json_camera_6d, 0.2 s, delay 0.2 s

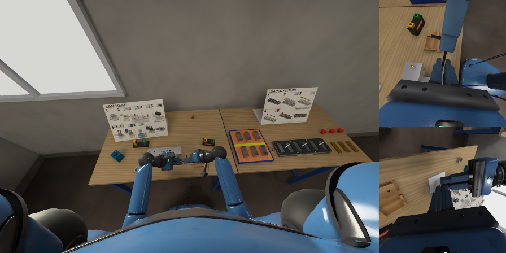R -21 204 752, -74 32 60, -67 -23 -71, 4. L -61 218 777, 67 23 70, 9 92 -39, 10. Base. Camera 889, 0 -60 -80
{"right": {"position": [-0.021, 0.204, 0.752], "rotation": [0.090, 0.920, -0.381, -0.670, -0.227, -0.707], "gripper": 0.004}, "left": {"position": [-0.061, 0.218, 0.777], "rotation": [0.737, -0.320, -0.595, 0.087, 0.918, -0.386], "gripper": 0.010}, "base": [0.000, 0.000, 0.000]}

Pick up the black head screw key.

{"right": {"position": [-0.021, 0.204, 0.752], "rotation": [0.090, 0.920, -0.380, -0.670, -0.227, -0.707], "gripper": 0.000}, "left": {"position": [-0.067, 0.215, 0.771], "rotation": [0.738, -0.320, -0.594, 0.086, 0.918, -0.387], "gripper": 0.022}, "base": [0.000, 0.000, 0.000]}
